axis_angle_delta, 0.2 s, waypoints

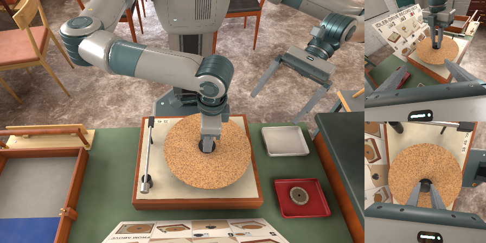R 651 27 921, 0 0 -100, -100 7 0, 30. L 582 220 995, 54 -61 -58, -75 -66 0, 128. Base. Camera 1012 -30 1514, -60 -2 -80, 1 100 -4

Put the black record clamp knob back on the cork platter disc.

right position: 0.0 0.1 -0.2; rotation: 0.22 -0.16 0.96 1.6; gripper: 4.4
left position: 0.0 0.0 0.0
base: 0.0 0.0 0.0
